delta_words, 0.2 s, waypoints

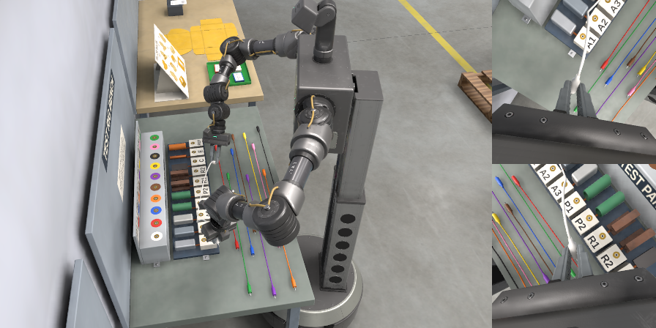R -157 1337 1466, -12 88 -46, -97 -1 24, 12. L -123 1289 1006, -15 96 24, 85 0 53, 12. Base. Camera 1494, -1 68 73, 100 2 0

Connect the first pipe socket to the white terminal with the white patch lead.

R left 1 up 33 near 35 tipnear 18 cw 10 tipleft 6 close 12 L left 41 up 40 away 28 tipaway 14 ccw 10 tipleft 10 close 12 B500500500
